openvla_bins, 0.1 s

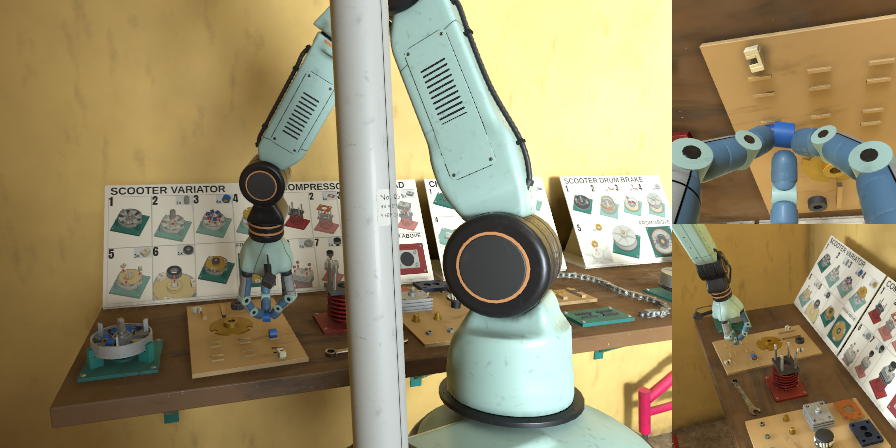R -126 154 864, -6 91 42, -94 -19 29, 8, tips 0 -16 147, 11 8 146, -6 4 143. Base. Camera 411, 1 -98 -20

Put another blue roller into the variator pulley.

115 121 125 125 151 133 0 128 128 128 128 128 128 128 128 128 128 128 128
